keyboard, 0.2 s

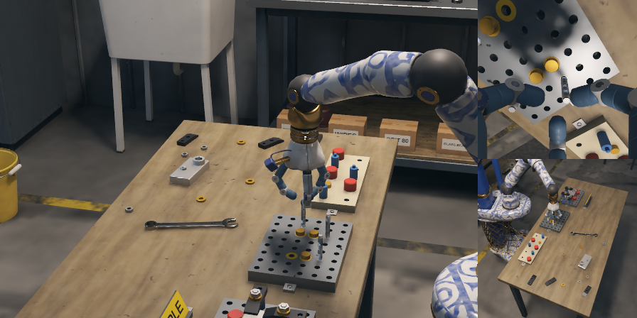R 119 843 1513, -1 100 0, -11 0 99, 28, tips 0 -22 132, 19 11 132, -19 11 132. Base. Camera 944, -1 44 90, 100 2 0

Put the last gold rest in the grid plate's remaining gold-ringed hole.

> d15 r7 w43 q1
